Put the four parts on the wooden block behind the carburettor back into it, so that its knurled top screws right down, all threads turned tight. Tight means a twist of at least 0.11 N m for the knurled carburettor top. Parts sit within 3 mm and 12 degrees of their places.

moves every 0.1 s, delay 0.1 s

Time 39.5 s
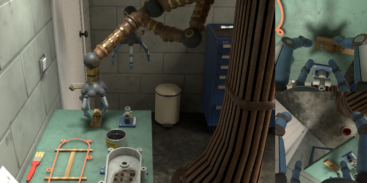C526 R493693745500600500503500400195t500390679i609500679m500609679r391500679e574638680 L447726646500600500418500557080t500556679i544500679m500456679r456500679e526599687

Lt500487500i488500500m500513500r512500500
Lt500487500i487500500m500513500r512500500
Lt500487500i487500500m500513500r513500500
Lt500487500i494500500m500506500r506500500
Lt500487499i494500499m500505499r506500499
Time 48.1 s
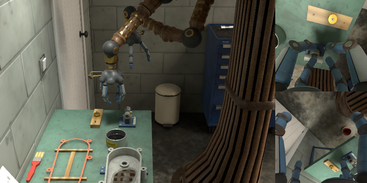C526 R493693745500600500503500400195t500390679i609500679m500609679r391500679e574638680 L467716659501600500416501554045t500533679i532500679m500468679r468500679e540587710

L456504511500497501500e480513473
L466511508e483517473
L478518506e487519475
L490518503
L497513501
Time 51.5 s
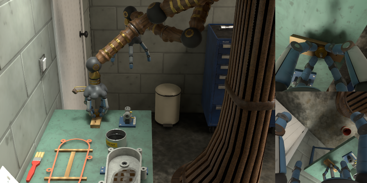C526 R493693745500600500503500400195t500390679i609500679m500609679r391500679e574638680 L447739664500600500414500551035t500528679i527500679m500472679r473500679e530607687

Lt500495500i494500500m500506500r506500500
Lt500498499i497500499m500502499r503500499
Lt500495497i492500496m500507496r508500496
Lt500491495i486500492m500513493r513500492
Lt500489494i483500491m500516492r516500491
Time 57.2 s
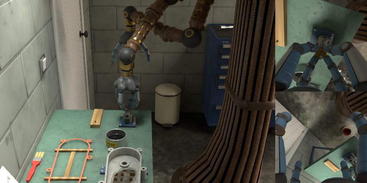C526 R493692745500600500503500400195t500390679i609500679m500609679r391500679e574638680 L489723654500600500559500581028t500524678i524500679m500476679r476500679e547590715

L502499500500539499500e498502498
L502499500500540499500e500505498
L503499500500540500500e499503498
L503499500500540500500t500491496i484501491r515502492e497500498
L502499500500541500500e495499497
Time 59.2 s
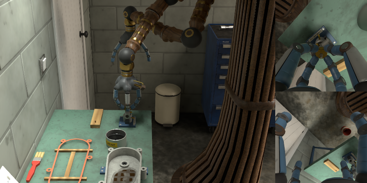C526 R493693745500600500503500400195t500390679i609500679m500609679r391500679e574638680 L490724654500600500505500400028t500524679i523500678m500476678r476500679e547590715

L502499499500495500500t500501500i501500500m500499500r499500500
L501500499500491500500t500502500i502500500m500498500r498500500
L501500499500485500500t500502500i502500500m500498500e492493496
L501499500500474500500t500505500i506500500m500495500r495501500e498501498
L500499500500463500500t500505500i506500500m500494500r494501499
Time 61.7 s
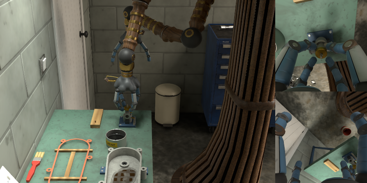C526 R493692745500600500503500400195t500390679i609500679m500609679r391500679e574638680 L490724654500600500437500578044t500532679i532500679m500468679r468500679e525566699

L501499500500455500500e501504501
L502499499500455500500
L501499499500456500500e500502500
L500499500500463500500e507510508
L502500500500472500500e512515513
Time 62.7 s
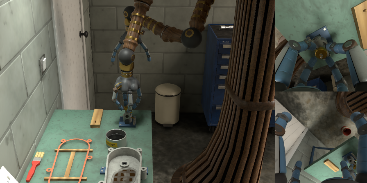C526 R493693745500600500503500400195t500390679i609500679m500609679r391500679e574639680 L490724654501600500404500474044t500532679i532500679m500468679r468500679e528570702

Lt500495500i495500500m500505500r506500500e504507503
L502499500500502501500t500495500m500505500e507511506
Lt500495500i495500500m500506500r506500500e507511506
L502499499500503500500t500495500i495500500m500506500r506500500e506511505
L500499500500504500500t500499500i495500500m500506500r506500500e506510505
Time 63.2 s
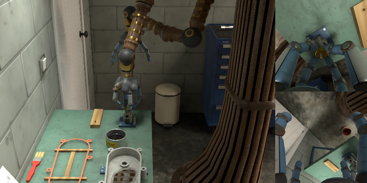C526 R493693745500600500503500400195t500390679i609500679m500609679r391500679e574638680 L490724654500600500403500476034t500527679i528500679m500473679r473500679e531572705

L501500500500505500500i495500499m500506499r502500499e508512506
L502500499500511500500t500496498i497500498m500504498r504500498e515519511
L501500499500519500500t500492497i492500496m500509495r510500495e522529514
L501499500500531500500t500488495i487500493m501513493r516499492
L501499500500541501500i485500492m501515491r517499491
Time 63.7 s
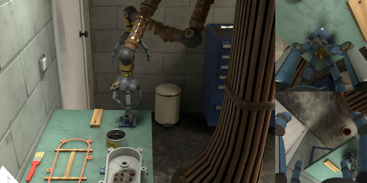C526 R493693745500600500503500400195t500390679i609500679m500609679r391500679e574638680 L490724654501600500400501495029t500525679i525500679m499476679r475501680e539581711

L501499499500543501500t500489495m501515492
L501499499500541500500
L501499499500541500500i485501493e506511501
L501498499500541500500e500503499
L501498500500541500500e498501498
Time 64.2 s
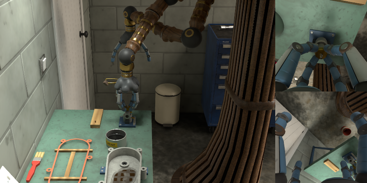C526 R493693745500600500503500400195t500390679i609500679m500609679r391500679e574638680 L490724654500600500427500568027t500524679i524500678m500477679r477500679e547591715

L501498500501541500500e497499498
L501498500501541500500e497500498
L501498500500541500500e500503499
L501498500500541500500e498501498
L501499500500541500500e496499497
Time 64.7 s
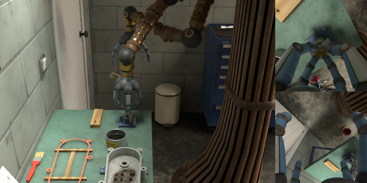C526 R493693745500600500503500400195t500390679i609500679m500609679r391500679e574638680 L490724654500600500498500600027t500524679i524500679m500477679r477500679e547591715

L501499500500541500500e497499498
L502498500500541500500e498500498
L502498500500541500500e497499498
L501499500500541500500e497500498
L501498500500541500500e500503499
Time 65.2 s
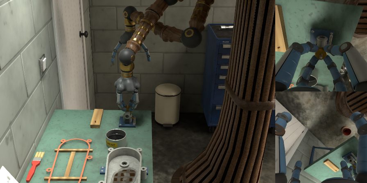C526 R493693745500600500503500400195t500390679i609500679m500609679r391500679e574638680 L490724654500600500565500576027t500524679i524500679m500476679r477500679e546590715

L502498500500541500500e498500498
L502499500500541500500e498500498
L502499500500541500500e498501498
L502498500500541500500e498501498
L502498500500540500500e500503499
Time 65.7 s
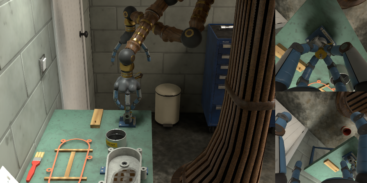C526 R493693745500600500503500400195t500390679i609500679m500609679r391500679e574638680 L490724654500600500600500498027t500523679i524500679m500476679r477500679e546591715

L502499500500541500500e497499498
L502498500500541500500e497499498
L502498500500541500500e500503499
L502499500499541500500e499501499
L502498500499540500500e497499498
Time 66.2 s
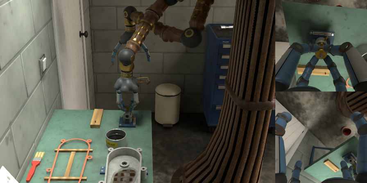C526 R493693745500600500503500400195t500390679i609500679m500609679r391500679e574638680 L489724654500600501569500427027t500524679i524500679m500476679r477500679e547591715

L502498500500538500500e498501498
L502499500500533500500e498501498
L502498500500526500500e495497497
L502498500500514500500
L502499499500504500500
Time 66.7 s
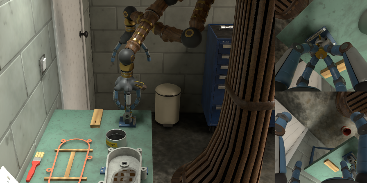C526 R493693745500600500503500400195t500390679i609500679m500609679r391500679e574638680 L489724654500600500508500400027t500524679i524500679m499477679r476500679e546590715

hold
hold
L502498499500498500500t500493496i490501495m501511495r511500495
Lt500498499i497500499m500503499r503500499
L502499499500497500500t500501500i501500500m500499500r499500500
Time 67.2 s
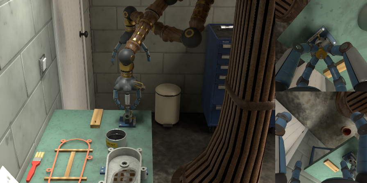C526 R493693745500600500503500400195t500390679i609500679m500609679r391500679e574638680 L489724654500600500505500400028t500524679i524500679m499476679r476500679e546590714

L502499499500494500500t500501500i501500500m500499500r499500500e501504499
L502499500500490500500t500502500i502500500m500498500r499500500
L501499500500485500500t500502499i502500499m500498499r498500499
L501499499500474500500t500506500i506500500m500494500r494501499e495498497
L501499499500464500500t500506500i506500500m500494500r493501499
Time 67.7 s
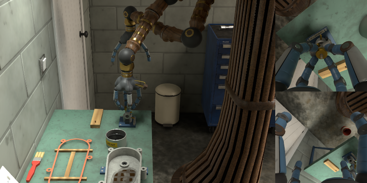C526 R493693745500600500503500400195t500390679i609500679m500609679r391500679e574638680 L490724654500600500526500403033t500527679i526500678m499474679r473500680e546590714

L501499499500456500500
L501499499500452500500r498500500e483483491
L501499500500451500500
L501499500500450500500i501500500e484484490
L501499500500451500500e483483489
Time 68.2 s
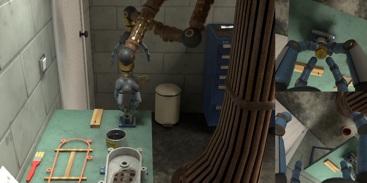C526 R493693745500600500503500400195t500390679i609500679m500609679r391500679e574638680 L490724654500600500591500459045t500533679i532500679m499468679r467500679e540583712

L501499500500452500500m501500500
L501499500500453500500e486487489
L501499499500453500500
L501499499500452500500e487488488
L501499500500452500500
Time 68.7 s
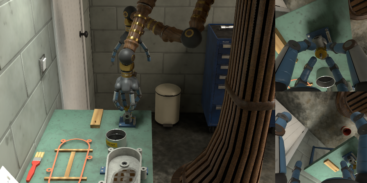C526 R493693745500600500503500400195t500390679i609500679m500609679r391500679e574638680 L490724654500600500587500549045t500533679i532500679m500468679r467500679e533575707

L501499500500453500500e487490487
L502499500500453500500
L501499499500453500500e489490488
L501499500500454500500
L501499500500454500500
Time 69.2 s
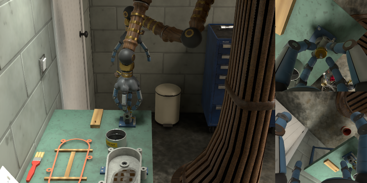C526 R493693745500600500503500400195t500390679i609500679m500609679r391500679e574638680 L490724654500600500513500599045t500533679i532500679m500468679r467500679e527568701

L502499500500455500500e497501496
L501499500500455501500
L501499500500455501500e500501500
L502499500500454500500e501505501
L501499500500454500500
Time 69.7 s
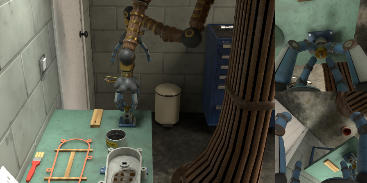C526 R493693745500600500503500400195t500390679i609500679m500609679r391500679e574638680 L490724654500600500438500579045t500533679i532500679m500468679r467500679e525566699

L501499500500455500500e498502497
L501500500500455500500e501504501
L501499500500456500500e501503501
L502499500500462500500e504508504
L501499500500471500500e511513512
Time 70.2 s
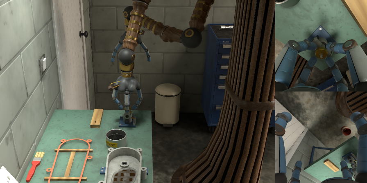C526 R493692745500600500503500400195t500390679i609500679m500609679r391500679e574639680 L490724654500600500400500495045t500533679i532500679m500468679r467500679e525567699

L502500499500484500500
L502499499500494500500
L500499500500499501500
hold
hold
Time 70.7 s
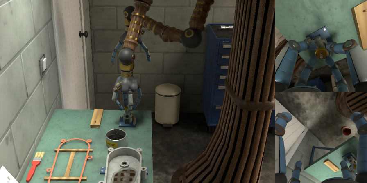C526 R493693745500600500503500400195t500390679i609500679m500609679r391500679e574639680 L490724654500600500404500474045t500533679i532500679m500468679r467500679e528569702

L501499500500501500500t500497500i498500500m500502500r502500500e504508503
L501499500500502500500t500494500i495500500m500506500r505500500e507511506
L502499500500503500500e507511506
L502499499500503500500t500494500i495500500m500506500r505500500e507511506
L501499499500504500500t500494500i495500500m500506500r505500500e506509505
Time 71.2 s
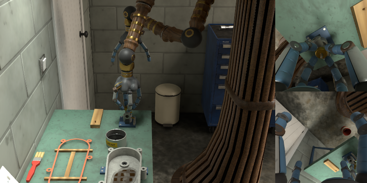C526 R493693745500600500503500400195t500390679i609500679m500609679r391500679e574638680 L490724654500600500403500477035t500527679i528500679m500473679r471500679e531572705

L501500500500506500500t500496500i495500500m500506500r505500500e508512506
L501500500500512500500t500499499i495500500m500503500r505500500e517522512
L502500500500520500500t500496498i498500499m500504498r502500499e523529515
L502500500500531501500t500492496i493500496m500510495r507499496
L501500500500541501500t500488495i488500493m500514492r512499493
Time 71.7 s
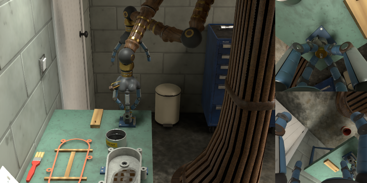C526 R493693745500600500503500400195t500390679i609500679m500609679r391500679e574638680 L490724654501600500400501497030t500526680i525500680m500476680r475501680e539581711

L501500499500543500500t500486494i484500492m500517491r515499492
L501499500500542500500
L502499500500541500500t500488494i485501493e506510501
L502499500501541500500m501517492e499502498
L502499500501541500500e497501497
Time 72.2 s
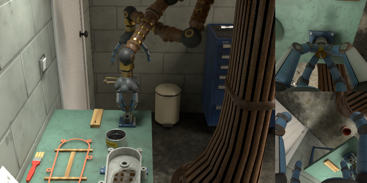C526 R493693745500600500503500400195t500390679i609500679m500609679r391500679e574638680 L490724654500600500434500575027t500524680i524499679m500476679r476500678e547590715

L502499500500541500500e496500497
L502499500500541500500e497500498
L501499499500541500500e498501498
L502499499500541500500e498501498
L502499500500541500500e498501498
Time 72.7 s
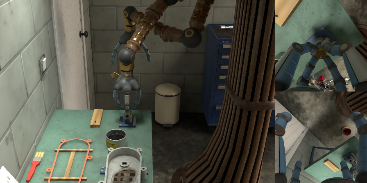C526 R493693745500600500503500400195t500390679i609500679m500609679r391500679e574638680 L490724654500600500508500600027t500523679i524499679m500476680r476500678e547591715

L501499500500541500500e497501497
L501499499500541500500e497501497
L502499499500540500500i485502493m501517491r513500494e498502498
L502499500500540499500e497500498
L501499500500541499500e497501497
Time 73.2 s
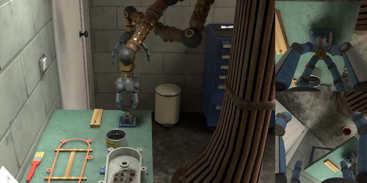C526 R493693745500600500503500400195t500390679i609500679m500609679r391500679e574638680 L490724654500600500577500564027t500523679i524499679m500476680r476500678e547591715

L501499500500541500500e499502498
L502499500500541500500e498501498
L502499500500541500500e497500498
L502499500500541500500e497500498
L502499499500541500500e498501498
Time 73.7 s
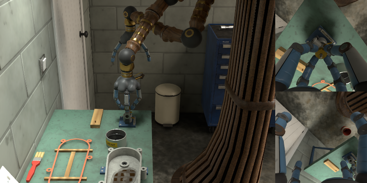C526 R493693745500600500503500400195t500390679i609500679m500609679r391500679e574638680 L490724654500600500599500489027t500523679i524500679m500476680r476500679e547591715

L501499499500541500500e497501497
L501499500500541500500e498501498
L502499500500541500500e500503499
L502499500500541500500e500503499
L501499500500540500500e498501498
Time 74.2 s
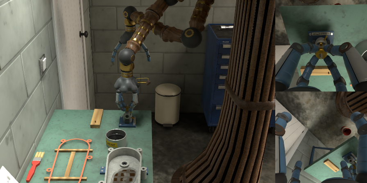C526 R493693745500600500503500400195t500390679i609500679m500609679r391500679e574638680 L490724654500600500561500421027t500523679i523500679m500476680r476500679e547591715

L501499500500538500500e497499498
L502499500500533500500e497499498
L502498500500525500500e495497497
L501498500500513500500i486503492m502518490r514500493
hold
